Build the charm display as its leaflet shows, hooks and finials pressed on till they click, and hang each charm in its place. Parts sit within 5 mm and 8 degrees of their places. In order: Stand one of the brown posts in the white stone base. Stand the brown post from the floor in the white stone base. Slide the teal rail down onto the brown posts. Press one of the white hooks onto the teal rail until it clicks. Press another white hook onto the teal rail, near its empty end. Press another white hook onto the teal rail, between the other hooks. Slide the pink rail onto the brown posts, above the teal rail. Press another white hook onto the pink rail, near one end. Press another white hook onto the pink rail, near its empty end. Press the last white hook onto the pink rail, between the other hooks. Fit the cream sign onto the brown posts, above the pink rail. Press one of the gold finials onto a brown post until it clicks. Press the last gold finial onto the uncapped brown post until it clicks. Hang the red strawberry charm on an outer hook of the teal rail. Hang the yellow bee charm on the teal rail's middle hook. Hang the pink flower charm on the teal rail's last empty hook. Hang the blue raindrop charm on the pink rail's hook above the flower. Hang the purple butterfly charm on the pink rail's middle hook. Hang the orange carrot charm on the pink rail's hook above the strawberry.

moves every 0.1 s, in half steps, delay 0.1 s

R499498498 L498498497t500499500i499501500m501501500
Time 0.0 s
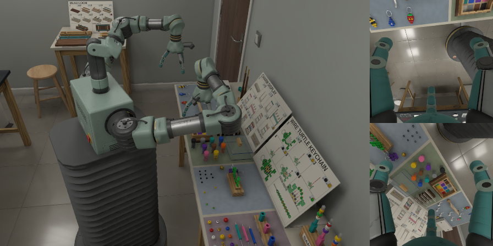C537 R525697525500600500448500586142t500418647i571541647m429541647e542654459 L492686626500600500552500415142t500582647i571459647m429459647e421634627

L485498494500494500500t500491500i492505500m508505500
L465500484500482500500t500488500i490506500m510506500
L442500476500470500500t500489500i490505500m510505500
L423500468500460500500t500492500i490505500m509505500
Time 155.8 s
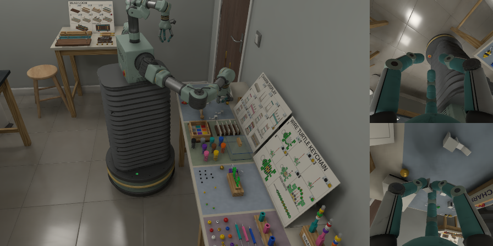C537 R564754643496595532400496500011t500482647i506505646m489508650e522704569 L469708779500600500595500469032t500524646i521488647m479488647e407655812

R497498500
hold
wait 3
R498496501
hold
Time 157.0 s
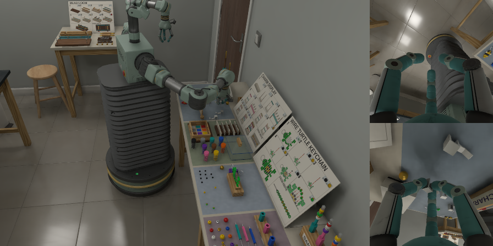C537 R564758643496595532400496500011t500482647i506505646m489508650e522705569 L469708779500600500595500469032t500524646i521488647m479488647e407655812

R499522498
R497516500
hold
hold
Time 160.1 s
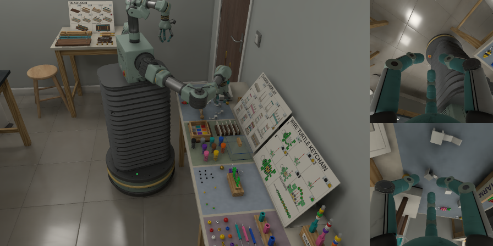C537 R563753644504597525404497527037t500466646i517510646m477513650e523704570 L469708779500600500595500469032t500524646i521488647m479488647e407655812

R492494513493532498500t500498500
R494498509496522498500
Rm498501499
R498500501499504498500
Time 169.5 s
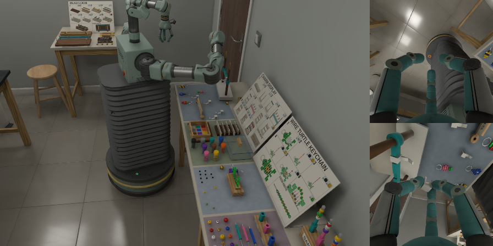C537 R555714682501598520401499510012t500476648i507505647m493505647e542680608 L469708779500600500595500469032t500524646i521488647m479488647e407655812

R565424586502480499500
R570436580502490499500
R573450570
R562470556
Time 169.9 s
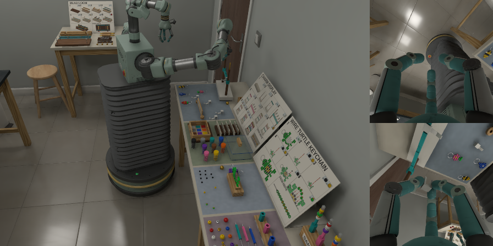C537 R566702697498598520400499498012t500476648i507505647m493505647e542669626 L469708779500600500595500469032t500524646i521488647m479488647e407655812

R548492537
R527524520
R514556505
R503580498
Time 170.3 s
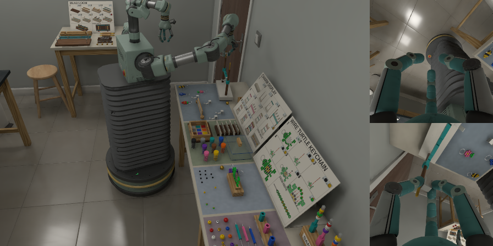C537 R573701704499598520400499498012t500476648i507505647m493505647e541669634 L469708779500600500595500469032t500524646i521488647m479488647e407655812

R499592496
R498592497
R498588497
R498566497
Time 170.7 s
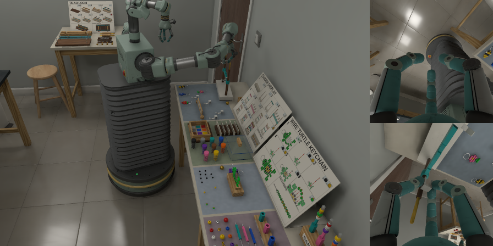C537 R574715704499598520400499498012t500476648i507505647m493505647e543677632 L469708779500600500595500469032t500524646i521488647m479488647e407655812

R498538497
hold
hold
hold
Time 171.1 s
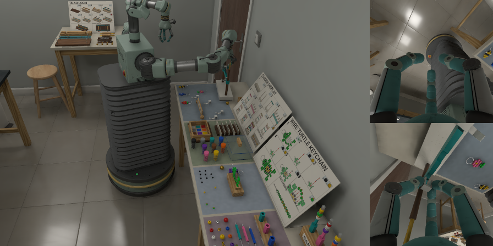C537 R574724704499598520400499498012t500476648i507505647m493505647e544683630 L469708779500600500595500469032t500524646i521488647m479488647e407655812

hold
hold
R499498496
hold
R499498496
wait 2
R499500498497496502500
R500502497496494505500
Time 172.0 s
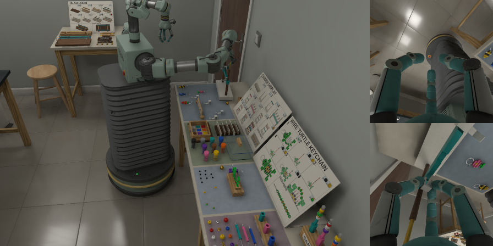C537 R574724704499598520400499498012t500476648i507505647m493505647e544683630 L469708779500600500595500469032t500524646i521488647m479488647e407655812

R499506498496494505500
R499508498
R498512497
R498512497
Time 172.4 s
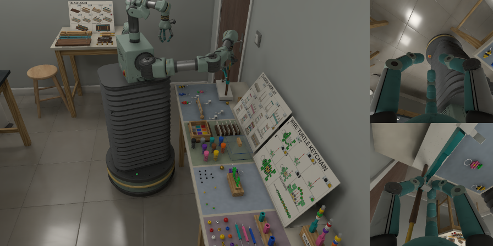C537 R574725704496598518400497495012t500476648i507505647m493505647e544682632 L469708779500600500595500469032t500524646i521488647m479488647e407655812

R498514497
R498512497
hold
hold
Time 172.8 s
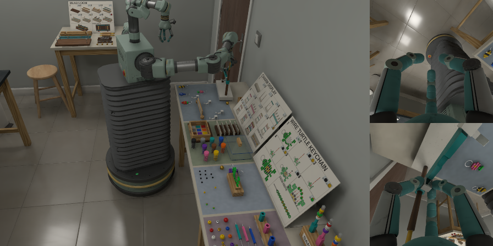C537 R574728704496598518400497495012t500476648i507505647m493505647e544684631 L469708779500600500595500469032t500524646i521488647m479488647e407655812

hold
R499498498
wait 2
R498508497
R499516496
R499520496
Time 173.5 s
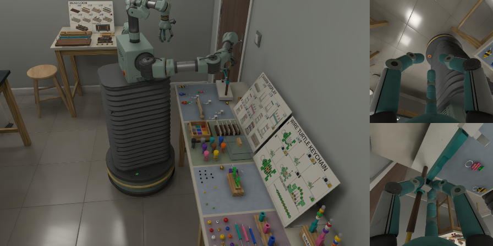C537 R574728704496598518400497495012t500476648i507505647m493505647e544685631 L469708779500600500595500469032t500524646i521488647m479488647e407655812

R499516496
R498508497
hold
hold
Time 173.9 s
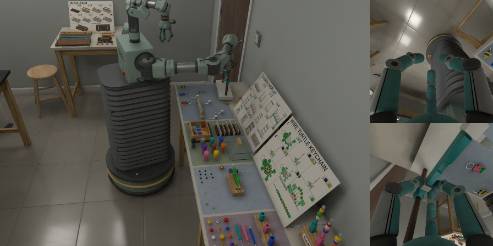C537 R574731703496598518400497495012t500476648i507505647m493505647e544687631 L469708779500600500595500469032t500524646i521488647m479488647e407655812

R499504498
R499510498
R499514498
R498518497
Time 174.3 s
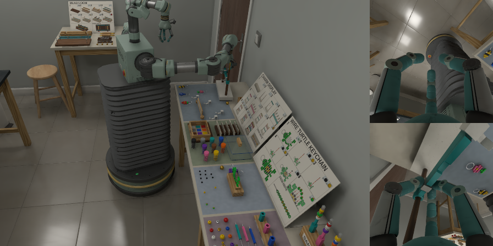C537 R574732704496598519400497495011t500476648i507505647m493505647e544687631 L469708779500600500595500469032t500524646i521488647m479488647e407655812

R498522497t500504499
R499524498
R500524497
Rm501498499
